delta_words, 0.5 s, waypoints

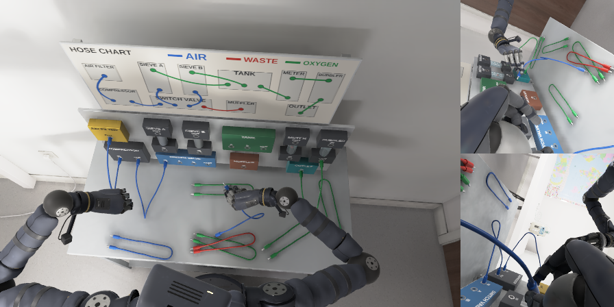R -10 1169 395, -59 43 69, -76 0 -65, 1, tips 15 36 124, 16 58 126, 7 45 63, -10 42 56, -22 42 51. L -358 1073 318, 5 91 42, -99 0 12, 19, tips 15 -23 124, 15 -71 125, 6 -43 74, -10 -40 66, -22 -39 60. Base. Camera 1442, 0 91 42, 100 1 0

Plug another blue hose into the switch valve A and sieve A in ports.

R left 39 up 155 away 7 tipaway 8 cw 7 tipleft 6 close 1t504529487i506469485m500500500r500501499l500500500 L right 0 close 1t500500500i500500500m500500500r500500500l500500500 B500500500
